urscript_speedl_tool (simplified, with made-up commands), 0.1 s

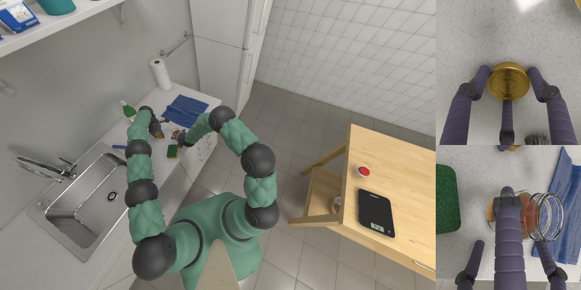R -272 870 554, -45 71 54, -45 -71 54, 85. L -426 900 593, 0 100 0, 85 0 -53, 55. Camera 914, 0 87 49, 100 0 0

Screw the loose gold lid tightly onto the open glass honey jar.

right: speedl(in_tool([0.000, 0.000, 0.000, 0.00, 0.00, 0.00]), a=5)
right: rq_move(110)
left: speedl(in_tool([0.012, 0.023, -0.119, -0.01, -0.01, 0.04]), a=5)
left: rq_move(157)
